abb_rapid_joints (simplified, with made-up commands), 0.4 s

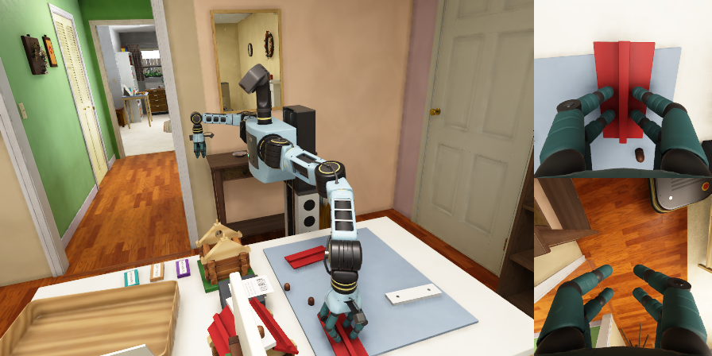R joints 95 109 -87 108 91 -98 -76, 309 -538 160, 0 0 -100, 26 96 0, 26, tips 18 -21 131, 19 21 131, -19 22 131, -19 -21 131. L joints 98 114 -111 50 -84 77 -68, 92 777 35, 0 1 -100, 100 -8 0, 23, tips 18 19 131, 19 -20 131, -19 -19 131, -19 19 131. Torso joints 654. Base. Camera 405 1302 674, -24 -90 -36, -96 28 -5
T_ROB_R: MoveAbsJ [95.2,108.7,-87.1,107.8,90.7,-98.1,-75.6], v10, fine, tool0;
T_ROB_R: g_MoveTo 26.4;
T_ROB_R: Set_thumb [18.5,-21.2,131.2];
T_ROB_R: Set_index [18.6,21.4,130.8];
T_ROB_R: Set_middle [-18.6,21.8,130.9];
T_ROB_R: Set_ring [-18.6,-21.4,131.0];
T_ROB_L: MoveAbsJ [98.0,113.8,-111.5,50.1,-83.5,76.8,-68.5], v10, fine, tool0;
T_ROB_L: g_MoveTo 23.2;
T_ROB_L: Set_thumb [18.4,19.4,131.2];
T_ROB_L: Set_index [18.6,-20.0,131.3];
T_ROB_L: Set_middle [-18.6,-19.0,130.8];
T_ROB_L: Set_ring [-18.6,19.0,130.7];
Set_torso [653.6];
Set_base [0.0,0.0,0.0];

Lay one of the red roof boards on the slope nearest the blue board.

T_ROB_R: MoveAbsJ [95.2,108.7,-87.0,107.9,90.7,-98.2,-75.5], v10, fine, tool0;
T_ROB_R: Set_thumb [18.5,-20.6,131.2];
T_ROB_R: Set_index [18.6,21.5,130.8];
T_ROB_R: Set_middle [-18.6,21.0,130.8];
T_ROB_R: Set_ring [-18.6,-21.0,130.9];
T_ROB_L: MoveAbsJ [98.1,113.7,-111.9,50.0,-83.4,76.7,-68.6], v10, fine, tool0;
T_ROB_L: g_MoveTo 12.1;
T_ROB_L: Set_thumb [18.4,14.4,131.2];
T_ROB_L: Set_index [18.6,-14.0,131.3];
T_ROB_L: Set_middle [-18.6,-15.0,130.8];
T_ROB_L: Set_ring [-18.6,15.0,130.7];
